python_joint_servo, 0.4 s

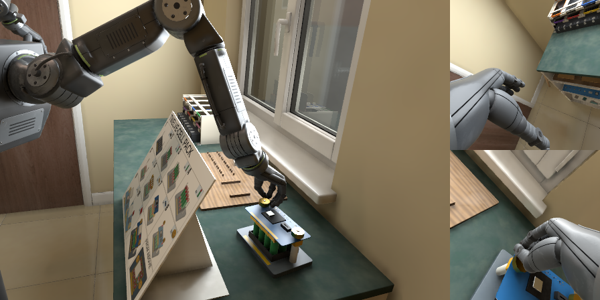R joints 151 49 108 103 -67 -32 -132, 212 -677 92, 0 0 -100, 66 -75 0, 0, tips 26 45 96, 20 45 104, 3 50 105, -10 45 102, -24 47 92. L joints -11 129 31 126 98 -57 60, 447 227 348, 0 0 -100, -100 0 0, 81, tips 13 10 103, 18 -89 104, 3 -90 105, -11 -90 102, -24 -88 86. Torso joints 702. Base. Camera -478 -745 500, 90 24 -38, 28 -96 6
right.servo_j([2.642, 0.849, 1.893, 1.804, -1.166, -0.551, -2.296])
right.gripper.move(0.000)
right.move_thumb(0.026, 0.045, 0.096)
right.move_index(0.020, 0.045, 0.104)
right.move_middle(0.003, 0.050, 0.105)
right.move_ring(-0.010, 0.045, 0.102)
right.move_little(-0.024, 0.047, 0.092)
left.servo_j([-0.190, 2.254, 0.543, 2.204, 1.719, -0.994, 1.040])
left.gripper.move(0.081)
left.move_thumb(0.013, 0.010, 0.103)
left.move_index(0.018, -0.089, 0.104)
left.move_middle(0.003, -0.090, 0.105)
left.move_ring(-0.011, -0.090, 0.102)
left.move_little(-0.024, -0.088, 0.086)
torso.move(0.702)
base.move(0.000, 0.000, 0.000)

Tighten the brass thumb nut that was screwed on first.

right.servo_j([2.643, 0.847, 1.886, 1.808, -1.168, -0.553, -2.295])
right.gripper.move(0.037)
right.move_thumb(0.014, 0.013, 0.104)
right.move_index(0.018, 0.065, 0.105)
right.move_middle(0.003, 0.062, 0.105)
right.move_ring(-0.011, 0.063, 0.102)
right.move_little(-0.023, 0.062, 0.092)
left.servo_j([-0.186, 2.252, 0.543, 2.208, 1.719, -0.995, 1.041])
